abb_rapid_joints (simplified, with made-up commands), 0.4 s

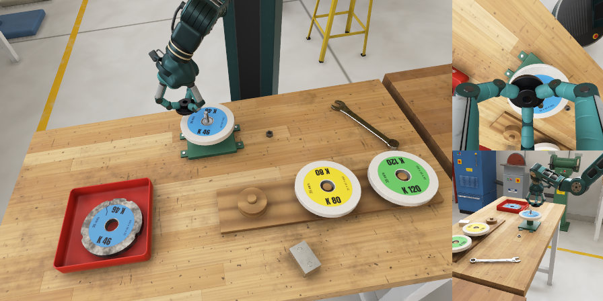R joints -17 30 77 -36 -89 -119, 569 84 136, 0 0 -100, -66 75 0, 27, tips 0 -23 135, 19 11 136, -18 10 135. Torso joints 842. Base. Camera 1069 479 697, -55 -32 -77, -41 91 -9
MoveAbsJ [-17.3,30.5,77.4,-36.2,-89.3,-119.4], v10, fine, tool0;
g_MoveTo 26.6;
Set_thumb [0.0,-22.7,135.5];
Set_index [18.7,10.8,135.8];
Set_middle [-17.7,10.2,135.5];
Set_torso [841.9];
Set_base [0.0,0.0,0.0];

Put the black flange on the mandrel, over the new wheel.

MoveAbsJ [-23.2,31.8,75.1,-37.6,-92.0,-114.3], v150, fine, tool0;
g_MoveTo 12.0;
Set_thumb [0.0,-15.4,131.3];
Set_index [7.3,4.4,128.3];
Set_middle [-7.3,4.3,128.1];
